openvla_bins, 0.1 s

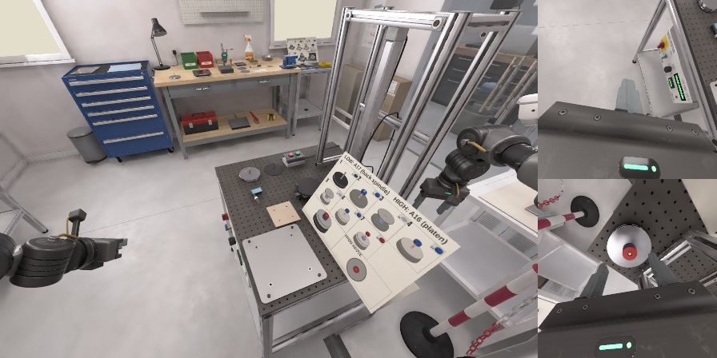R 560 104 741, 0 71 70, -97 -16 16, 70. L -427 184 609, 2 13 99, 100 2 -2, 0. Base. Camera 1478, 0 -76 -65

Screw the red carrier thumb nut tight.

131 125 115 142 128 128 163 128 128 128 128 128 128 0 128 128 128
